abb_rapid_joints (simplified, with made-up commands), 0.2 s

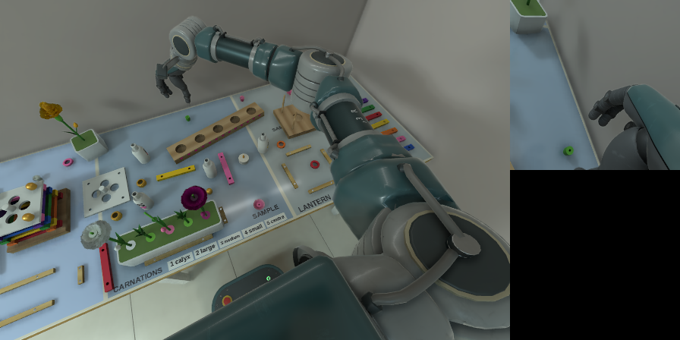R joints 78 25 -79 63 78 -53 -3, 712 -41 147, 0 -1 -100, 77 63 0, 60, tips 15 9 125, 24 84 125, 6 84 125, -10 40 66, -22 39 59. Torso joints 714. Base. Head -26 60. Camera 115 -32 618, 44 -21 -87, -43 -90 0
MoveAbsJ [77.5,25.2,-79.0,63.4,78.4,-53.1,-2.9], v10, fine, tool0;
g_MoveTo 60.0;
Set_thumb [15.2,9.2,124.5];
Set_index [23.8,83.9,125.5];
Set_middle [6.2,84.5,125.5];
Set_ring [-9.8,40.0,65.8];
Set_little [-21.6,39.2,59.2];
Set_torso [713.8];
Set_base [0.0,0.0,0.0];
Set_head [-25.8,60.2];

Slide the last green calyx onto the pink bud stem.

MoveAbsJ [76.0,20.9,-80.1,55.4,73.0,-49.5,4.5], v200, fine, tool0;
Set_thumb [15.1,8.8,124.5];
Set_index [23.8,84.1,125.5];
Set_middle [6.1,84.6,125.5];
Set_ring [-9.9,40.0,65.7];
Set_little [-21.2,38.4,58.5];
Set_base [0.0,-0.1,0.0];
